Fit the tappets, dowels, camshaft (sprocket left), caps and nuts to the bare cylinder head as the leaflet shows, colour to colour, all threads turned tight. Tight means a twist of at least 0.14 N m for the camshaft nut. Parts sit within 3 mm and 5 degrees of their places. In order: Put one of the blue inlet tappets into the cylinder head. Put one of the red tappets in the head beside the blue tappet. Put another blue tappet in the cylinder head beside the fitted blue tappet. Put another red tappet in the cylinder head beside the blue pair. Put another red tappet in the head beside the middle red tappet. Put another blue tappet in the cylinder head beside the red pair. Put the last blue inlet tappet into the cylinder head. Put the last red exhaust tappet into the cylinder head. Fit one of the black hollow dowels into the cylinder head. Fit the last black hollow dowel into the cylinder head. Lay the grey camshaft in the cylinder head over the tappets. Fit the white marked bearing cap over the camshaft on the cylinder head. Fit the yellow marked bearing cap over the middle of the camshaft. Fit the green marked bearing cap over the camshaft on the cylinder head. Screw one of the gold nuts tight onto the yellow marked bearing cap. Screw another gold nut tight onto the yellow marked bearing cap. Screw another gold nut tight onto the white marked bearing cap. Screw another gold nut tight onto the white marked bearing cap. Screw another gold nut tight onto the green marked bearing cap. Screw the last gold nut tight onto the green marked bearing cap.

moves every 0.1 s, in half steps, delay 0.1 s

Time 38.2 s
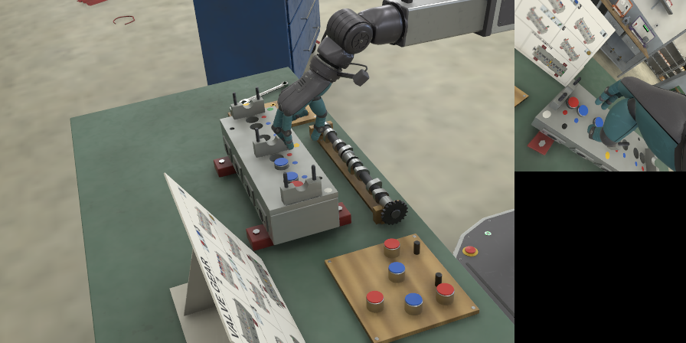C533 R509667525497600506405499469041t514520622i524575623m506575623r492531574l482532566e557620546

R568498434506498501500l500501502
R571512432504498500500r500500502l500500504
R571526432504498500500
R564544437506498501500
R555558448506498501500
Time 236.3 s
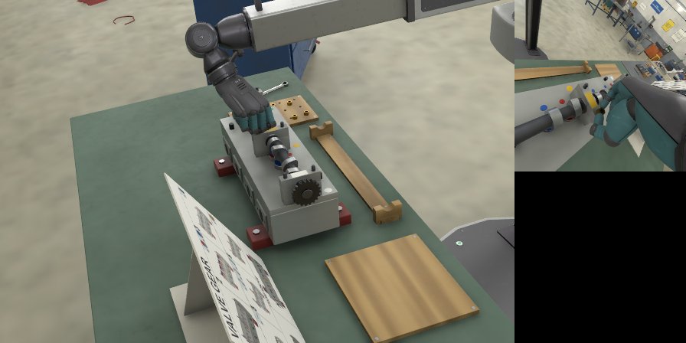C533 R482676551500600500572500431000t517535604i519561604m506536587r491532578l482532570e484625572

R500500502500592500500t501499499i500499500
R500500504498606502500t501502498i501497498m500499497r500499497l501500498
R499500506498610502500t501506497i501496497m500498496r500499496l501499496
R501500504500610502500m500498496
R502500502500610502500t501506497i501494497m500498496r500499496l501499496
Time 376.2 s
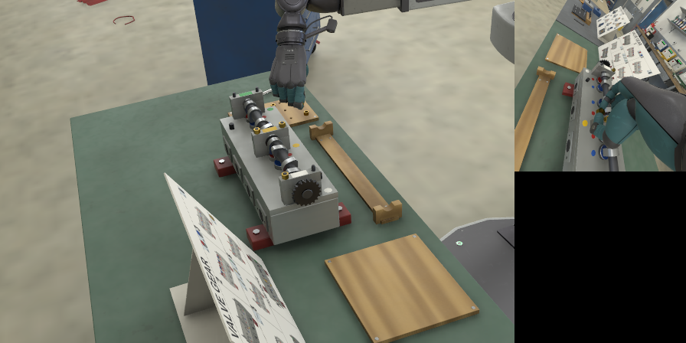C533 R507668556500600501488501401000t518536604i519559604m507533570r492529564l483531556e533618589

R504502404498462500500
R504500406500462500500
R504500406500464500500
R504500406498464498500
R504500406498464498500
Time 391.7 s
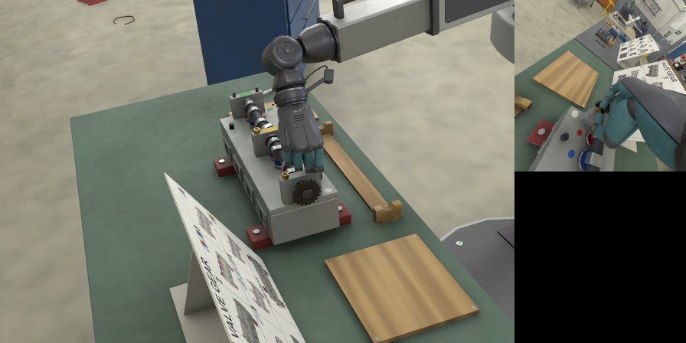C533 R510677509501600501509501400000t518535603i519559604m507534582r492530574l483531566e526625547

R501500504500608502500m500499496r500499496l501499496
R501498504500608504500m500499496r500499496l500500497
R502498502500604504500m500499496r500499496l500500497
R504500502500604504500m500499496r500499496l500500498
R504500500502604502500m500499496r500499496l500500498
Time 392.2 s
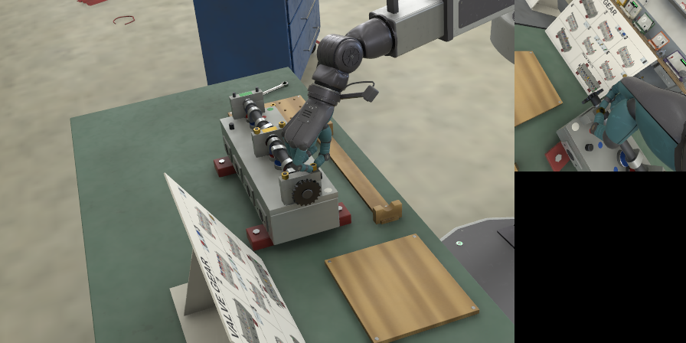C533 R510677510501600500414501449000t518536604i519559604m507532576r492529569l483530560e554625539

R502498500502606502500
R500498500502608502500m500500497r500500497l500501499
R500498500502610502500
R500498500504610500500
R500500498504608500500m500501498r500501498
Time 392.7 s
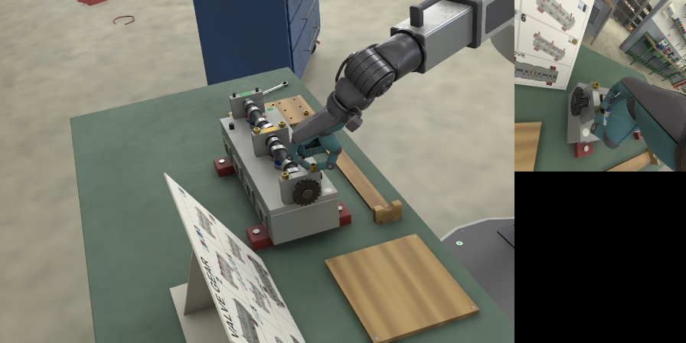C533 R511677510501600498408501538000t518536604i519559604m507532572r492528565l483531557e557625520

R500500498502610500500
R498498498502610498500
R498498498502608498500
R498498500502572498500
R498498500502528498500
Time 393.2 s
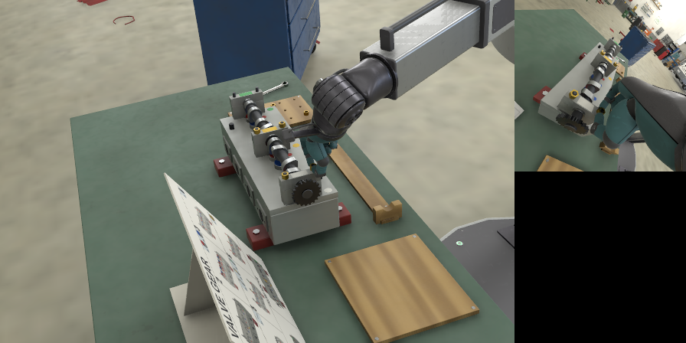C533 R512677509499600499485501599000t518536604i519559604m507532570r492529564l483531557e538625500

hold
hold
R498498502500496498500t501503498i501496498
R498496502500492498500t500501500i500499500r500500499
R498496502500486500500t500499500i500501500r500499500
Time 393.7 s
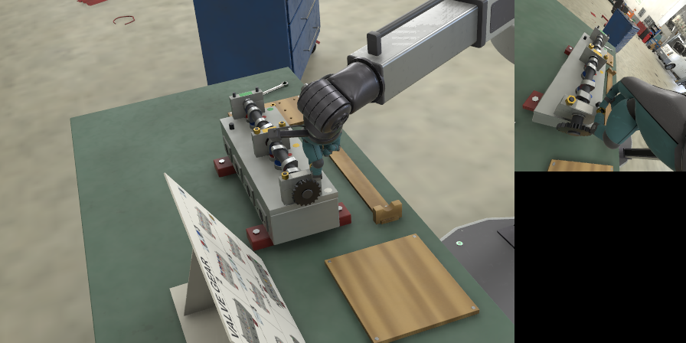C533 R511677509500600500496500600000t517536604i519560604m507532570r492529564l483531557e535625499

R498496502500472500500r499500500
R500496504500438500500t500499499i500501499r500501500
R500498504500408500500t500498500i500501500r500501500
R500498504500394500500t500496500i499503500
R500498504500390500500t500496500r500500499
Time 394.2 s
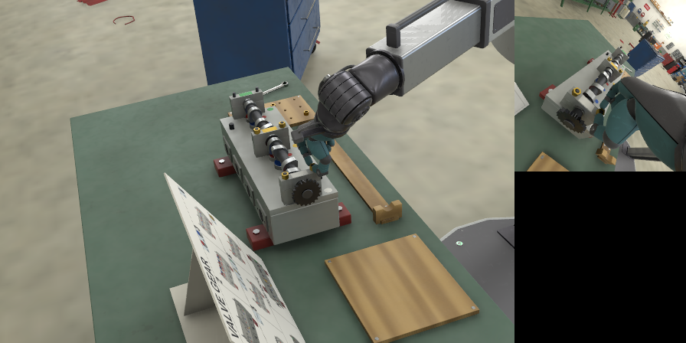C533 R511676509501600500452501588000t518534604i518562605m507532570r492529565l483531557e546625505

R500500504500390500500t500498500m500500501r500499500
R498500504498390502500m500500503r500500505l499501504
R498500504498392502500t500501500m500501511r499499506l500500508
R498500504498392500500m500501508r499502509l500499508
R496500501498392500500m500501506r499502508l500501509
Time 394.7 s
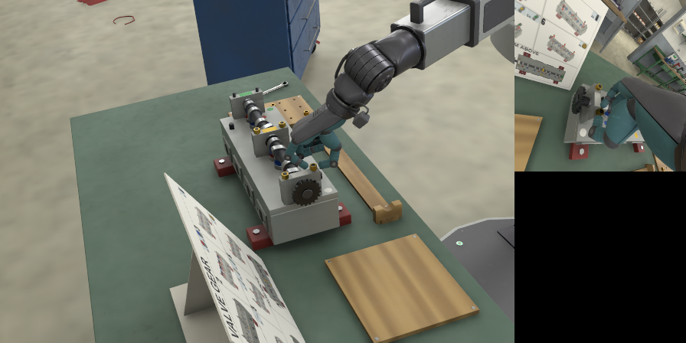C533 R511676510501600501400501503003t518531604i518565605m507532573r492529569l482531561e558624528

R496500501496394500500i500499500m500501506
R496500503496394500500
R494500501496392500500m500501505r500501501l500501502
R496500500498390498500
R496500500498390498500m499501502
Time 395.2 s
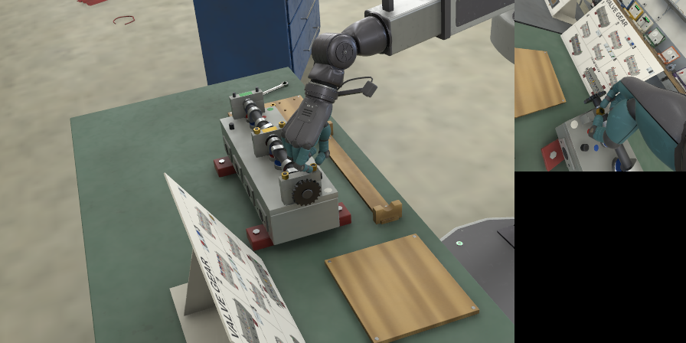C533 R510676510499600502445501416002t518532604i518564605m507534583r491531578l482532569e545624546

R496500500497390496500m499501502l500500501
R496500500499390496500m500501502
R498500498499392496500m500502501
R498502498500390496500m500502501
R500502498500390496500
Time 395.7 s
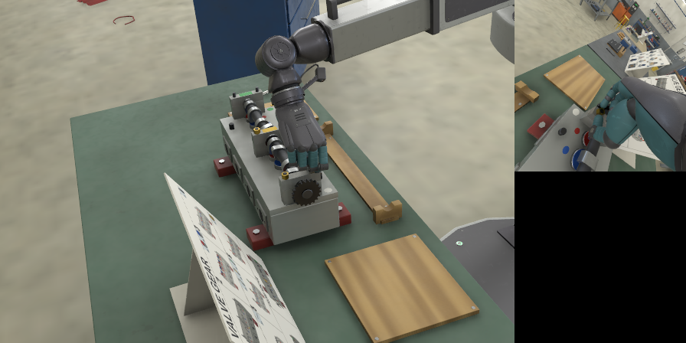C533 R510676509498600500546501411003t518532604i518564605m507535586r491532578l482532570e518625543

R500500498500396496500
R498500500502434496500
R498500500502476496500
R500498502
hold
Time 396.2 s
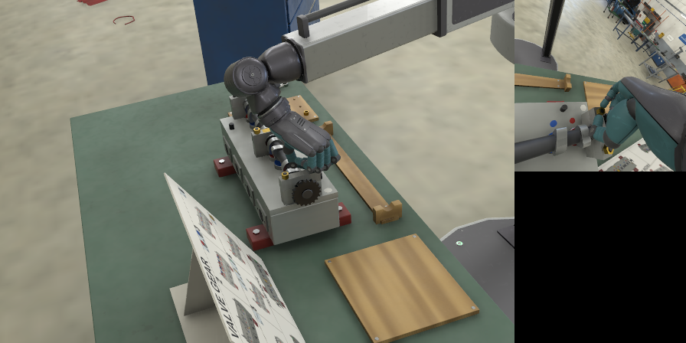C533 R510677509499600500593500463004t518532604i518564605m506536587r491532578l482532570e505625528

R500500502500500500500
hold
Rt500503500i501497499
R498498500500502500500t500505500i501495499
R498498500500506500500
R500500502500510500500i500495499
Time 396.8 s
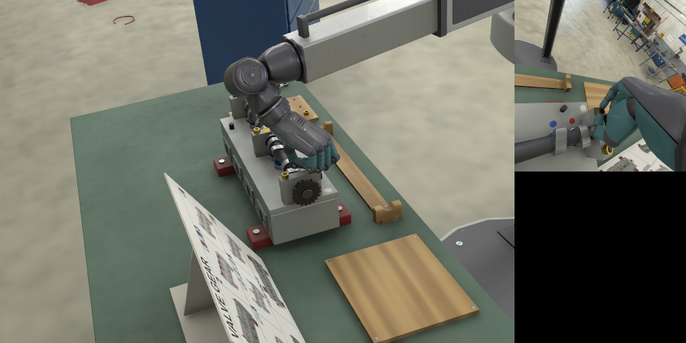C533 R510677509500600500593500462000t518535604i519561604m506537587r491532578l482532570e505625527

R500500504500530500500t500499499i500499499
R498500504500568500500t501502498i501497498m500499497r500499497l501500498
R498500504498596500500t501505497i501495497m500498496r500499496l502499496
R498500504498602502500m500498496r500499496
R500500504500606502500t501506498i501493497m500498496r500499496l502499496
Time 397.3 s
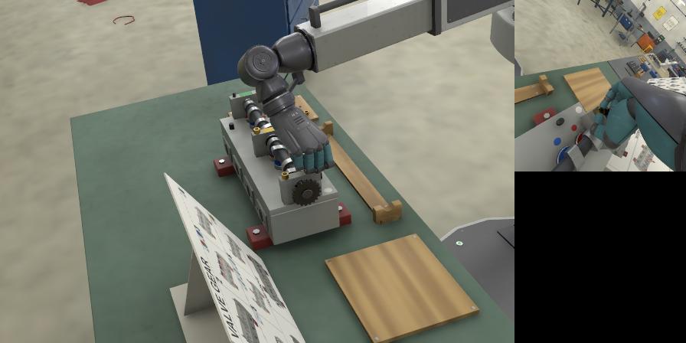C533 R510677509500600501558501419000t518535603i519559604m506535584r492531576l483532567e512625538

R500500504498606502500m500498496r500499496l501499496
R500500504498604502500t501506497m500499496r500499496l501499496
R501500506500606502500m500499496r500499496l501499496
R501500504500604502500m500499496r500499496l501500497
R501500504500604504500m500499496r500499496l501500497
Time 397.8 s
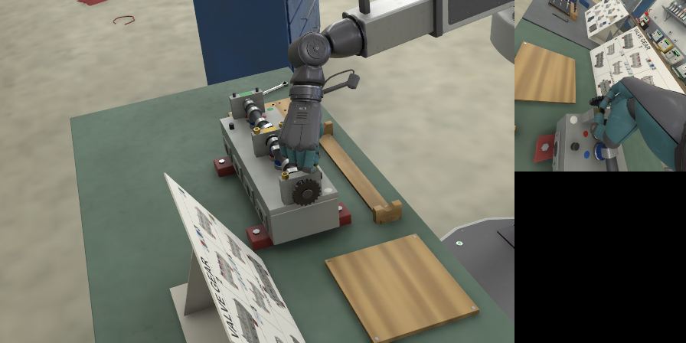C533 R510677510501600501462502407000t518536604i519559604m506533578r492529571l484530561e536625548

R504500502500604504500i501493496m500499496r500499496
R504500502500606504500m500499496r500499496l500501498
R502500502500604502500
R502498500502604502500m500500497r500500497l500501499
R502498500502604502500
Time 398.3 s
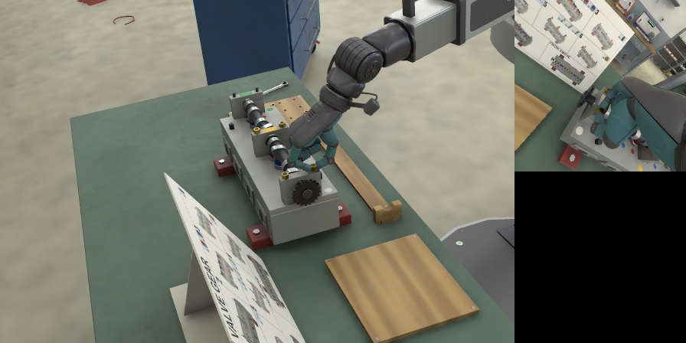C533 R511677510502600499402502481000t518536604i519559604m507532572r492528566l483531557e556625537

R502498500502606502500
R500500500504606502500t500505497m500500498r500501497
R500500498504606500500
R500498498502604500500
R500498498502604500500
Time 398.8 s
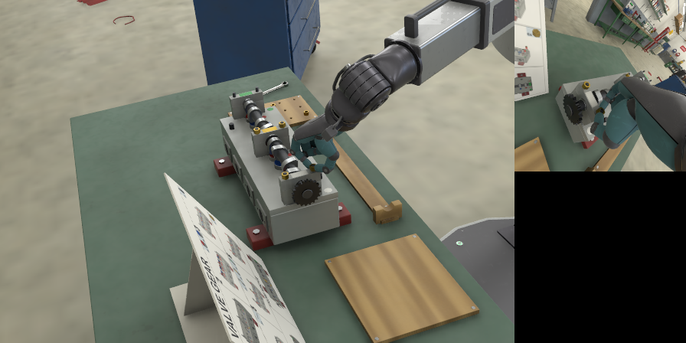C533 R511677510500600499431501573000t518536604i519559604m507532570r492529564l483531556e553625512

R500498498502586498500
R498498500502542498500
R500498502502512498500
R500498502
hold
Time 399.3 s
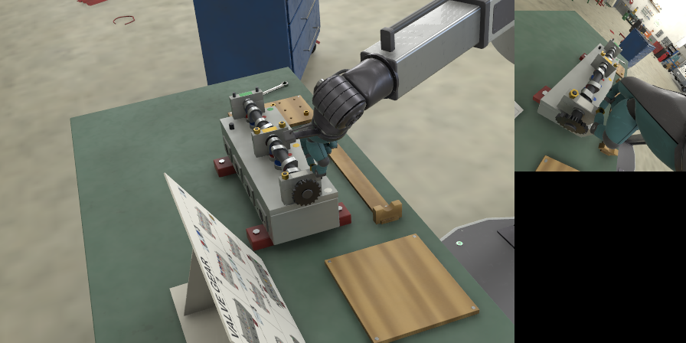C533 R512677509500600500474500597000t518536604i519559604m507532569r492529564l483531556e541625501

R498498500500498500500t500503499i501496498r500500499
R500498500500496500500t500501500i500499500r500500499
R500498502500494500500t500499500i500501500r499500500l500500499
R498496502500490500500r499500500l500500499
R498496502500470500500t500499499i500501499r500500499l500500501
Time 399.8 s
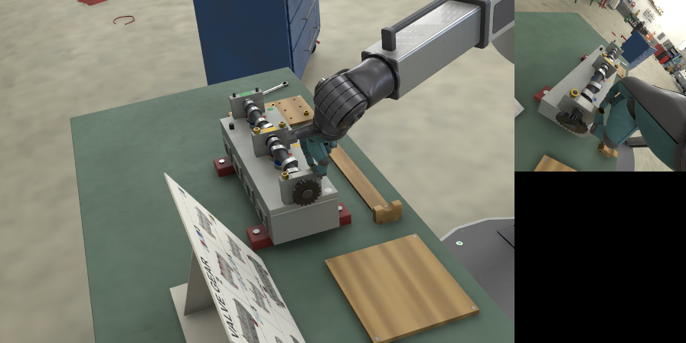C533 R511677509500600500470500595000t518535604i518561605m507532569r492529564l483531556e541625501

R500496504500434500500t500498500i500501500r501500500l500500501
R500498504500406500500t500496500i499503500
R500498504500396500500
R498500504500396500500t500498500
R498500504498396500500m500501506r499500503l500499504
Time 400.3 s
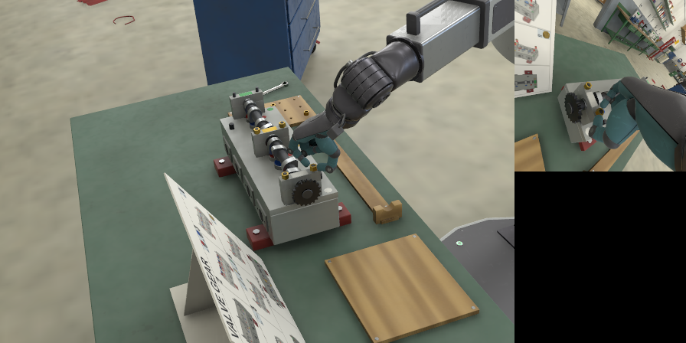C533 R511676510501600501413500550002t518531604i518564605m507532569r493529565l483531556e554624513

R498500504498394500500m500501511r499501506l500500504
R498500504498394500500m500503512l500500506
R496500503498396500500l500500506
R494500503496398500500i500499500m500503505r499501503l500500506
R494500503496396500500m500501503r499501503l500500505
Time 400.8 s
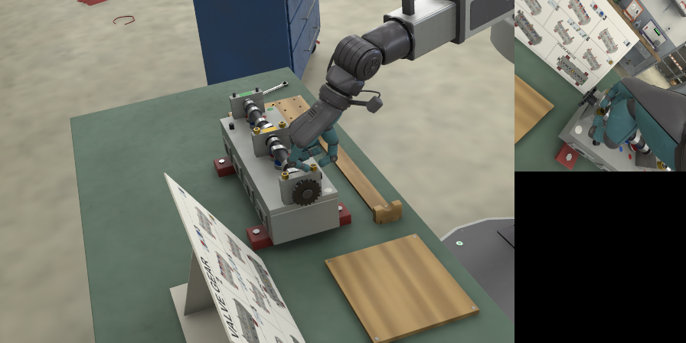C533 R511676510501600502411502454004t518531604i518565605m507535582r492530571l483531563e556624537

R494500501496396500500m500501503r500501503l500500504
R496498500496394498500r500501503l500501504
R496498500498394498500m499501502r500501503
R496500500498396498500m499501502
R496500500499396496500r500500502l500501502
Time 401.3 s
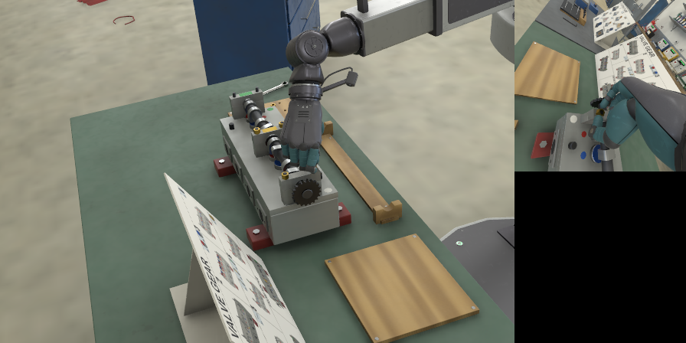C533 R510676509499600502491501400004t518531604i518564605m506536585r491532577l482531569e535624548

R496500500499394496500m500500501
R498502500499394496500
R498502500500394496500
R498502498502394498500
R500500498500416496500
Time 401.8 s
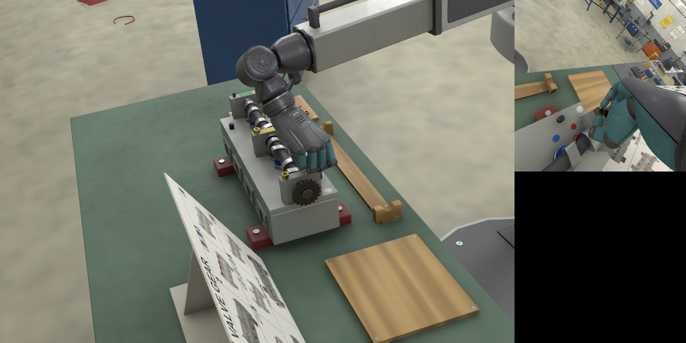C533 R510677509498600500579501438004t518531604i518564605m506536586r492532578l482532570e511625537

R500498500500458496500
R498498502502488498500
hold
hold
R500500502500502500500t500503500i501497499
